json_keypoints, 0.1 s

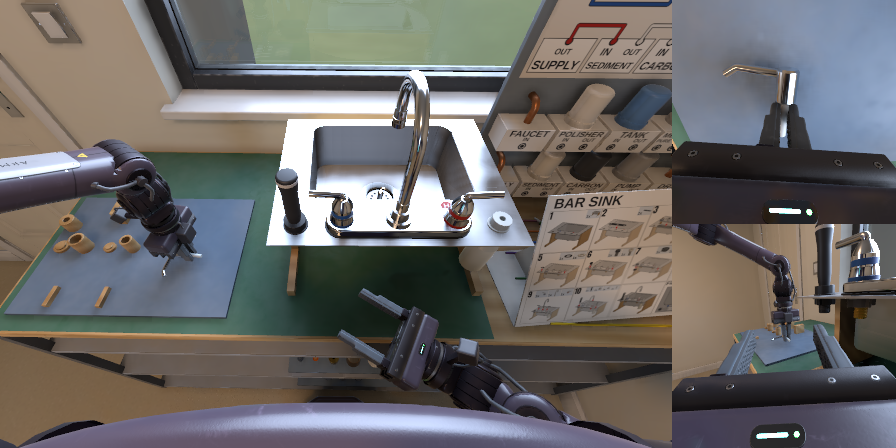R 290 -33 184, 46 87 19, 88 -47 0, 66. L 491 357 41, 0 0 -100, 99 -16 0, 7. Base. Head 0 53. Camera 128 1 647, 60 0 -80, 0 -100 0
{"right": {"points": [234.3, -136.6, 160.9, 251.9, -12.5, 184.0, 327.6, -53.0, 184.2]}, "left": {"points": [491.6, 357.9, 160.5, 504.9, 355.3, 40.5, 477.9, 359.5, 40.5]}, "base": [0.0, 0.0, 0.000], "head": [0.001, 0.925]}

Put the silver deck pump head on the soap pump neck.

{"right": {"points": [234.1, -136.7, 161.0, 251.8, -12.6, 184.0, 327.5, -53.1, 184.2]}, "left": {"points": [491.7, 357.8, 172.7, 501.3, 355.9, 52.7, 481.5, 359.0, 52.7]}}
